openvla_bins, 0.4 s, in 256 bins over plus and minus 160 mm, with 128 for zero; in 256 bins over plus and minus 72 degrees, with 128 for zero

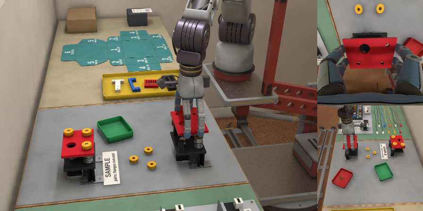R 85 42 1084, 1 87 50, -16 -49 85, 110, tips 19 -63 148, 18 63 147, -18 63 147, -18 -63 147. Camera 1502, 0 -87 -50

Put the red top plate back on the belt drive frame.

128 130 129 128 128 128 193 128 128 128 128 128 128 128 128 128 128 128 128
